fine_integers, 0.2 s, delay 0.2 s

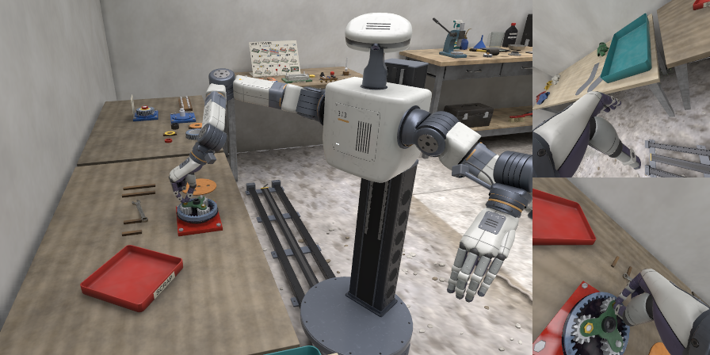R 535 -350 83, 0 0 -100, 87 -50 0, 0, tips 16 40 123, 17 52 124, 7 45 63, -10 43 56, -22 41 51. L 408 472 189, 0 0 -100, -100 0 0, 96, tips 15 12 123, 21 -106 124, 4 -106 125, -13 -107 122, -28 -104 102. Base. Camera 1121 652 705, -62 -65 -44, -72 69 -1
53453,-35046,8330,27169,15746,-69,0,1570,4023,12257,1675,5201,12396,666,4475,6268,-977,4276,5601,-2205,4143,5057,40769,47244,18900,-22194,22219,-31,9600,1503,1196,12309,2112,-10564,12424,400,-10617,12531,-1256,-10692,12153,-2815,-10436,10223,0,0,0

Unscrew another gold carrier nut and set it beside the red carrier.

53356,-34869,7937,19794,24356,23,0,1648,4331,12143,1775,4686,12211,661,4467,6328,-995,4213,5583,-2181,4143,5048,40875,47261,18782,-22202,22225,1,9600,1501,1195,12310,2112,-10563,12425,400,-10616,12531,-1257,-10692,12153,-2816,-10435,10223,6,11,3
